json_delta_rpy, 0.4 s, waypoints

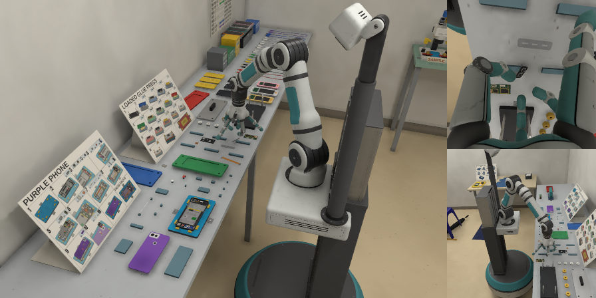R 415 -335 51, 2 1 -100, 62 -78 1, 41, tips 0 -29 133, 110 -36 132, 17 23 133, -17 23 133, -112 -36 130. Base. Camera 33 1184 1033, 23 -79 -57, -96 -29 1

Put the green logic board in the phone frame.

{"arm": {"position": {"x": -72.1, "y": -36.3, "z": -2.3}, "rotation": {"roll": -0.9, "pitch": 1.1, "yaw": -33.0}, "thumb": {"thumb_x": 0.0, "thumb_y": 0.1, "thumb_z": 0.0}, "index": {"index_x": 3.7, "index_y": -1.1, "index_z": -3.8}, "middle": {"middle_x": 0.4, "middle_y": 0.0, "middle_z": 0.3}, "ring": {"ring_x": -0.2, "ring_y": 0.2, "ring_z": 0.1}, "little": {"little_x": -0.6, "little_y": 0.0, "little_z": -0.7}}, "base": {"forward": 0.0, "left": -0.2, "turn_left": 0.0}}
